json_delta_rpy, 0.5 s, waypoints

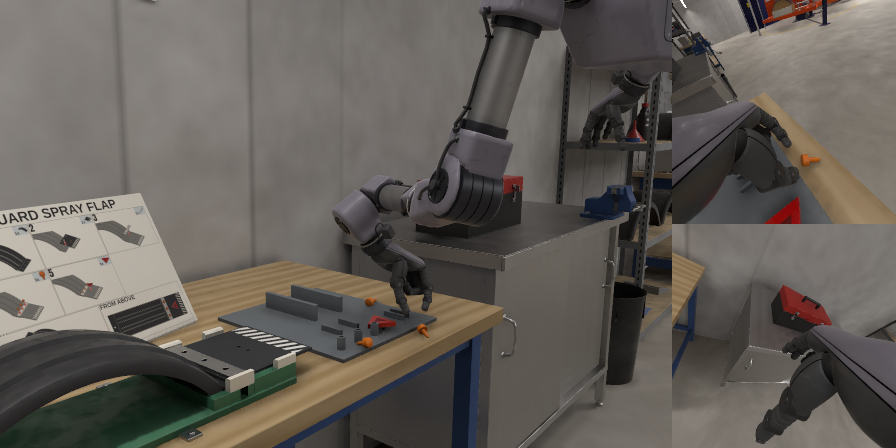R 428 -294 360, 0 0 -100, 100 0 0, 96, tips 15 -12 123, 26 105 124, 5 106 125, -16 106 122, -40 102 103. L 330 247 44, -31 -4 -95, -26 96 4, 16, tips 15 -24 125, 22 -68 125, 5 -43 74, -11 -40 66, -27 -38 60. Base. Camera -721 788 409, 93 -33 -17, -33 -94 0

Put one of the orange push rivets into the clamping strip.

{"right": {"position": {"x": -0.2, "y": 0.2, "z": -0.2}}, "left": {"position": {"x": -18.4, "y": -8.3, "z": -37.2}, "rotation": {"roll": -0.5, "pitch": -0.2, "yaw": 0.3}, "grip": 0.18, "thumb": {"thumb_x": 0.1, "thumb_y": -0.1, "thumb_z": 0.0}, "index": {"index_x": -0.1, "index_y": -0.2, "index_z": 0.0}, "middle": {"middle_x": 0.0, "middle_y": 0.0, "middle_z": 0.8}, "ring": {"ring_x": -0.1, "ring_y": 0.3, "ring_z": 0.0}, "little": {"little_x": 0.0, "little_y": 0.0, "little_z": 0.6}}, "base": {"forward": 0.1, "left": 0.0, "turn_left": 0.0}}
